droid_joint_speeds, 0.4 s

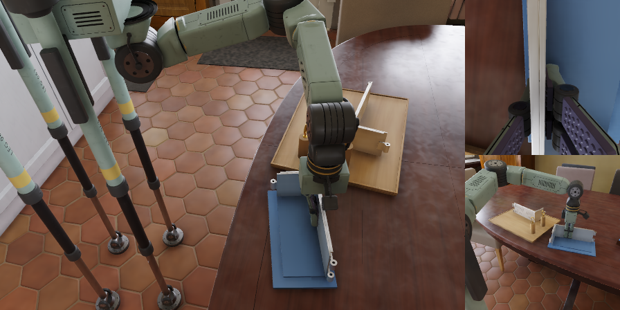R joints -5 103 97 100 78 82 1, 592 -363 796, 1 1 -100, -100 9 -1, 2. Torso joints 593. Base. Camera 428 -818 1431, 0 72 -69, 100 -7 -7

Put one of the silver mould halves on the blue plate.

[0.00, 0.00, 0.00, 0.00, 0.00, 0.00, 0.00, 0.80, 0.000, 0.000, 0.000, 0.000]
